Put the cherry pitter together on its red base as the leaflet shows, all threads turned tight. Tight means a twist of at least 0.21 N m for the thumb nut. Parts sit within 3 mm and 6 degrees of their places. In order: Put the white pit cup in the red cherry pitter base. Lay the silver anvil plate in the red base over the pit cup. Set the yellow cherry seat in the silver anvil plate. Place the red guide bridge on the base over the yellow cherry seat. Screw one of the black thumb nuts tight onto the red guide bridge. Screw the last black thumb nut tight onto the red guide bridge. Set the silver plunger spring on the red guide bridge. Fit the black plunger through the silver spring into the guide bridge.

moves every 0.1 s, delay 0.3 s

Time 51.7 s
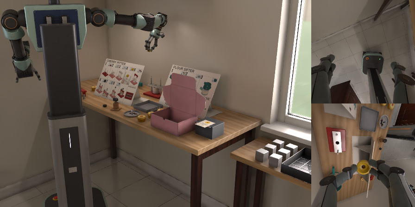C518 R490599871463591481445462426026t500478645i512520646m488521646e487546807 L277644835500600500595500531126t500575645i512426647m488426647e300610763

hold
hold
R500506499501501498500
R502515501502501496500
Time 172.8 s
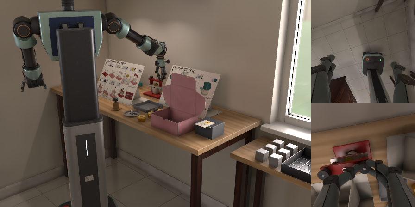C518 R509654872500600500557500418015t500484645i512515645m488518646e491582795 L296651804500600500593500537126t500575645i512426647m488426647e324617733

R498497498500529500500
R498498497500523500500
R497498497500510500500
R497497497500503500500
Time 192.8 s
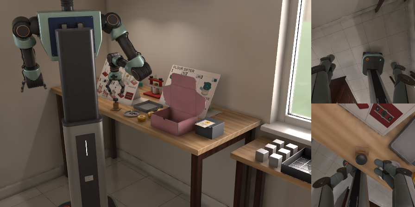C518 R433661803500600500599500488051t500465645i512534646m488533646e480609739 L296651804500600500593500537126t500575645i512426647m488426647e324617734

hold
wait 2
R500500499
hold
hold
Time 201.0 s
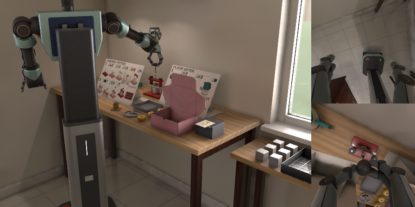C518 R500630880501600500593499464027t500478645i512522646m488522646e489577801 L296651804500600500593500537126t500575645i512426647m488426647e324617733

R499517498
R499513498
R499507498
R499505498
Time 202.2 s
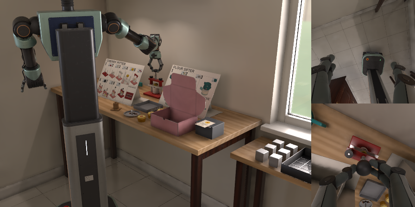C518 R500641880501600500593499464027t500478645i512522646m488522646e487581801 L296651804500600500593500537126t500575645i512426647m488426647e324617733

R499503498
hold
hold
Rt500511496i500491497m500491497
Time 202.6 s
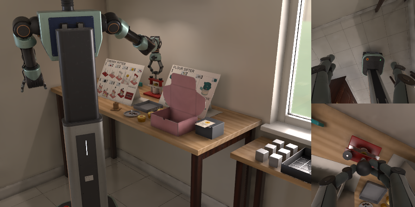C518 R501645880501600500593500464027t500478645i512522646m488522646e485582802 L296651804500600500593500537126t500575645i512426647m488426647e324617733

Rt500504499i500497499m500497499
Rt500499500i500501500m500501500
Rt500498500i500502500m500502500
Rt500497500i500503500m500503500
Rt500496500i500504500m500504500
Rt500493500i500506500m500506500
hold
Ri500504500
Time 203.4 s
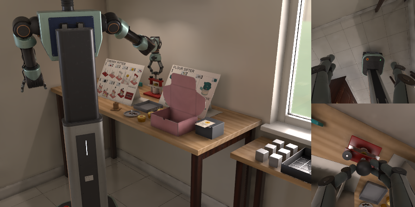C518 R501646880501600500593499464032t500475645i512524646m488525646e485582801 L296651804500600500593500537126t500575645i512426647m488426647e324617733

hold
Rm500501500
hold
hold
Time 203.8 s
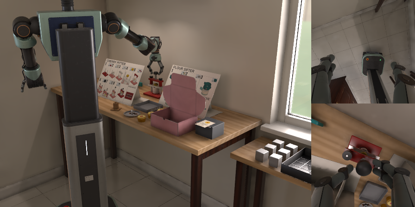C518 R501646880501600500593499464044t500469645i512530646m488530646e485582801 L296651804500600500593500537126t500575645i512426647m488426647e324617733

R499492498
R499485498
R499477497
R497472495
R492472484
R484475473
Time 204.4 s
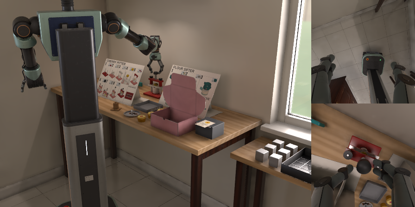C518 R501643880501600501593499464046t500468645i512531646m488531646e486582801 L296651804500600500593500537126t500575645i512426647m488426647e324617733

R482481470
R483486473
R486491479
R490493485
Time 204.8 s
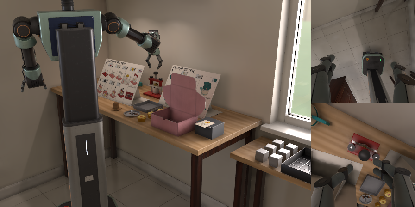C518 R498634877501600501593499464046t500468645i512531646m488531646e496577794 L296652804500600500593500537126t500575645i512426647m488426647e324617733

R494496491
hold
hold
R500498498
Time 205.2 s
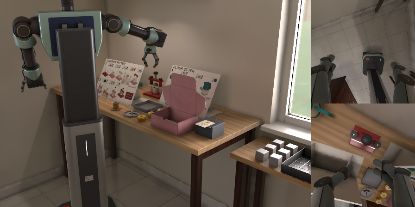C518 R492629867501600501593499465046t500468645i512531646m488531646e505567788 L296651803500600500593500537126t500575645i512426647m488426647e324617733

hold
hold
hold
hold
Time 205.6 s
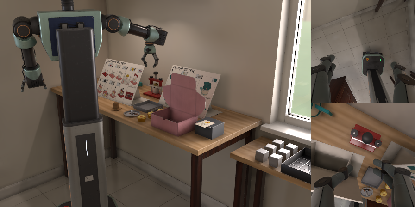C518 R491628866501600500593500464046t500468645i512531646m488531646e505566787 L296651804500600500593500537126t500575645i512426647m488426647e324617733

hold
hold
hold
hold
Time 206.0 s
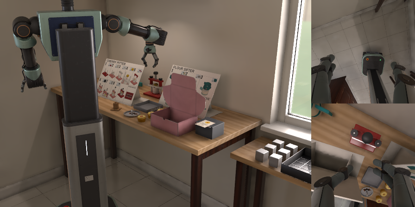C518 R491628866501600500593500464046t500468645i512531646m488531646e505566787 L296651804500600500593500537126t500575645i512426647m488426647e324617733

hold
hold
hold
hold
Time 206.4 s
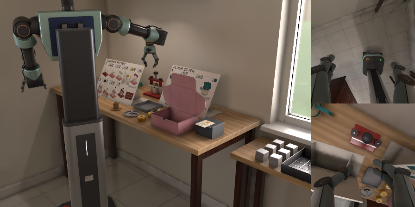C518 R491628866501600500593500464046t500468645i512531646m488531646e505566787 L296651804500600500593500537126t500575645i512426647m488426647e324617733

done
